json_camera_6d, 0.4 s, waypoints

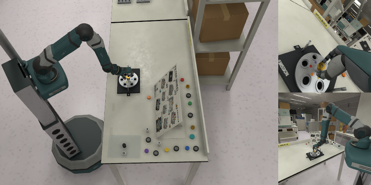R -79 -115 1955, 13 50 86, 95 -31 4, 21, tips 15 21 124, 15 72 125, 7 43 74. Base. Camera 2565, -6 -52 -85
{"arm": {"position": [-0.079, -0.115, 1.955], "rotation": [-0.285, -0.810, 0.513, 0.950, -0.311, 0.036], "gripper": 0.021, "thumb": [0.015, 0.021, 0.124], "index": [0.015, 0.072, 0.125], "middle": [0.007, 0.043, 0.074]}, "base": [0.000, 0.000, 0.000]}

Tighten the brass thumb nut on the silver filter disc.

{"arm": {"position": [-0.081, -0.117, 1.957], "rotation": [-0.561, -0.467, 0.683, 0.767, -0.604, 0.217], "gripper": 0.021, "thumb": [0.015, 0.021, 0.124], "index": [0.015, 0.071, 0.125], "middle": [0.007, 0.043, 0.073]}, "base": [0.000, 0.000, 0.001]}
